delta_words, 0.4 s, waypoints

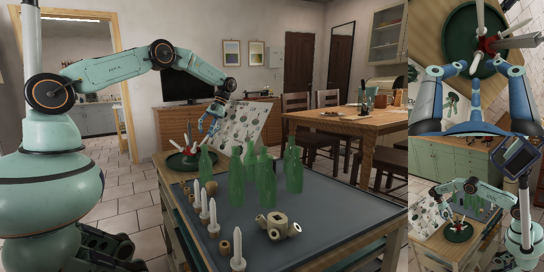R 3 210 933, -43 88 -19, -66 -17 73, 39, tips 0 -27 147, 24 14 146, -24 13 147. Base. Camera 344, -1 23 97, 100 6 0

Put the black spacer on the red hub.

R right 56 up 30 near 39 tipaway 6 ccw 8 tipright 6i500500500m500500500 B500500500
